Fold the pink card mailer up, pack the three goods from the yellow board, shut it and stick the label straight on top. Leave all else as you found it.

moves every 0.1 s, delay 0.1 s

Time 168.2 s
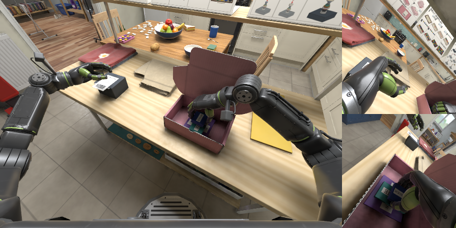C550 R530607331500600501414500551049t515512625i520576625m504577625r488577622l473572609e610586282 L429578373599517499499500400042t515482624i524425625m506424625r490460566l478461559e390587276 E500550

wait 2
R501499499
hold
R501499499
hold
R501499499
hold
Rt502521497i500490499m501494499r500497500
Rt501512500i500499501m501499500r500499500l500501500
Rt501498502i500513502m500508501r500506501l499506500
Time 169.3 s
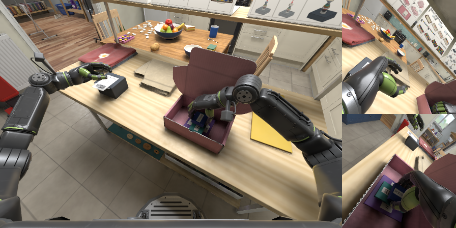C550 R530607331500600501414500551050t516513625i520577626m504577626r488577622l473572609e610586281 L429578373599517499499500400042t515482624i524425625m506424625r490460566l478461559e390587276 E500550

Rt499483500i501525499m500516501r500514502l500514500
Rt499477498m500523500r500522501l499524496
Rm500520499r500520499l500521495
Rt500489498i500506499m500513499r500514497l501515495
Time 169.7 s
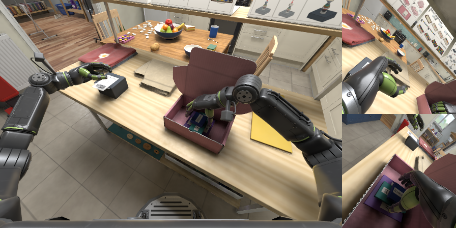C550 R530607331500600501414500551094t515492624i521602625m504601626r488599624l471596606e610586281 L429578373599517499499500400042t515482624i524425625m506424625r490460566l478461559e390587276 E500550

Ri500504499r500507498
Rm500502499l500504498
R501495499t500512501i500490501m500492499r500492500l500493503
R501485499t500517502i500488501m500488500r500488500l500490505
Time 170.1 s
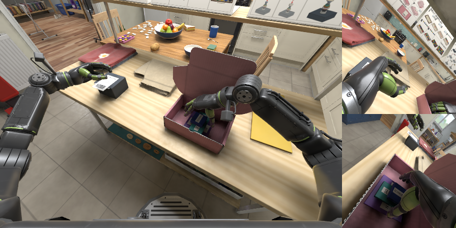C550 R530606331500600500414500551096t515491623i521602625m504604625r488604622l472601604e610585282 L429578373599517499499500400042t515482624i524425625m506424625r490460566l478461559e390587276 E500550

R500473498t500516501i500487500m500488500r500488500l500492504
R497465494t500512500i500490500m500488500r500488500l500492502
R496465491t500512500i500489500m500488500r500488500l500492501
R497479493t500506500i500489500m500488500r500488500l500489501
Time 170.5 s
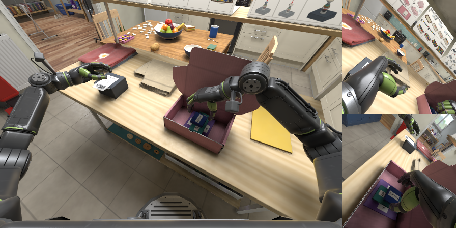C550 R529594330500600501414499551061t515510624i521586626m504587625r488587622l473587610e609580286 L429578373599517499499500400042t515482624i524425625m506424625r490460566l478461559e390587276 E500550

Rt500505500i500496500m500495500r500495500
R501499499t500503500i500496500m500495500r500495500l500498499
Rt500505500i500497500m500499500l500500499
Rt500501500i500498500m500497500 L501498499
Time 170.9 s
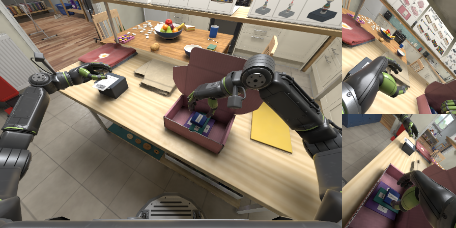C550 R529592329500600500414500551048t515516625i521578626m504580625r488579622l473580609e608580287 L429578373599517499499500400042t515482624i524425625m506424625r490460566l478461559e390587276 E500550

R501495499t500509498i500494499m500497499e500495500 L501494499e501496501
R501489499t500499500i500500499m500498500e500489500 L501488499e501490501
R501485499i500501500e500486500 L501485499e501486501
R501489499e500489500 L500488499e500489501
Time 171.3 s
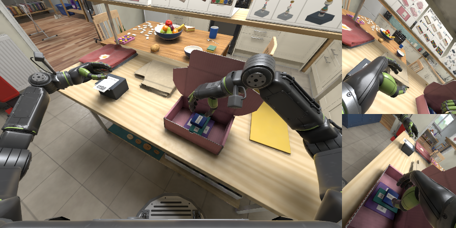C550 R529592329500600501414500551044t515518624i521577625m504578625r488578622l473581609e609579287 L429578373599517499499501400042t515482624i524425625m506424625r490460566l478461559e390587276 E500550

hold
hold
hold
hold
B500501498
